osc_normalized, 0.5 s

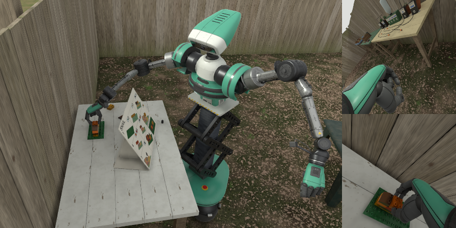R 649 -348 79, 1 1 -100, 84 -54 1, 26, tips 15 23 124, 26 62 125, 6 64 125, -10 43 56, -22 42 51. L 255 734 173, -1 0 -100, -90 -43 1, 0, tips 17 -37 106, 18 -57 108, 6 -43 74, -10 -40 66, -21 -39 59. Base. Camera 1157 872 1001, -57 -61 -55, -75 65 5

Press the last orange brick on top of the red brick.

[0.009, -0.010, -0.047, -0.002, 0.000, -0.006, 0.78, 0.000, 0.000, 0.000, 0.000, 0.000, 0.000, 0.000, 0.000, 0.000, 0.000, 0.000, 0.000, 0.000, 0.000, 0.000, 0.000, 0.000, 0.000, 0.000, 0.000, 0.000, 0.99, 0.000, 0.000, 0.000, 0.000, 0.000, 0.000, 0.000, 0.000, 0.000, 0.000, 0.000, 0.000, 0.000, 0.000, 0.000, 0.000, 0.000, 0.000]
